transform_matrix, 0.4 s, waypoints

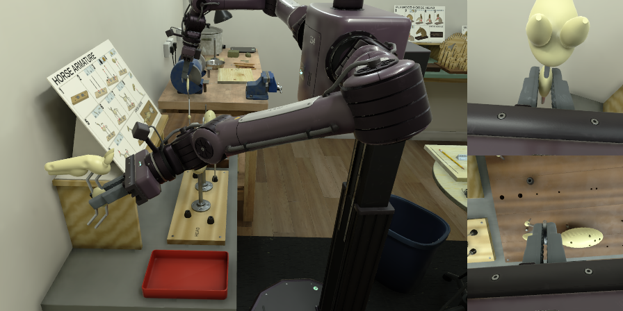R 496 -487 289, 23 -2 -97, -7 -100 0, 4. L 611 350 295, 89 17 -41, 19 -98 0, 14. Base. Camera 390 921 705, -6 -87 -49, -100 6 2
right matrix: 0.970 -0.075 0.232 0.496 -0.073 -0.997 -0.017 -0.487 0.233 0.000 -0.973 0.289; gripper: 0.004
left matrix: 0.407 0.190 0.893 0.611 0.077 -0.982 0.174 0.350 0.910 -0.002 -0.415 0.295; gripper: 0.014
base: 0.000 0.000 0.000

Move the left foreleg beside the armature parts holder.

right matrix: 0.962 -0.074 0.262 0.544 -0.071 -0.997 -0.022 -0.514 0.263 0.002 -0.965 0.269; gripper: 0.000
left matrix: 0.407 0.190 0.893 0.611 0.078 -0.982 0.174 0.350 0.910 -0.001 -0.415 0.294; gripper: 0.000
